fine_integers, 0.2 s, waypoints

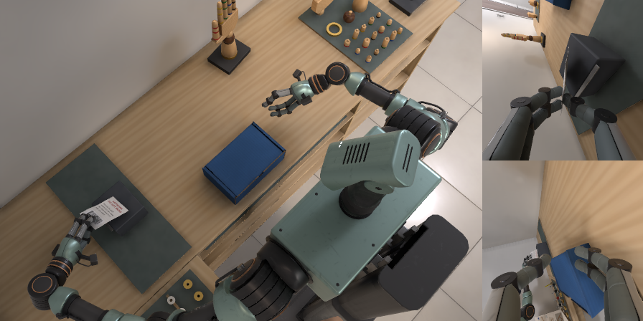R 464 -225 110, 44 77 -46, -30 -36 -88, 36, tips 0 -27 145, 12 26 146, -12 26 146. L 562 414 141, 45 -79 -43, -21 37 -90, 0, tips 0 7 144, 12 -7 146, -12 -6 146. Base. Camera 28 328 1402, 27 -26 -93, -70 -71 -1
46432,-22454,11024,-19694,6159,-2669,3557,0,-2656,14504,1152,2612,14622,-1151,2611,14620,56208,41376,14072,-6288,23617,-14986,0,0,682,14406,1151,-676,14559,-1152,-630,14603,0,0,0

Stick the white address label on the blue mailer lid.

46418,-22454,11037,-19699,6168,-2659,3655,0,-2766,14481,1152,2716,14626,-1152,2715,14624,56168,41241,16462,-6171,23569,-15160,0,0,130,14110,1151,-251,14331,-1152,-38,14347,23,3,-1
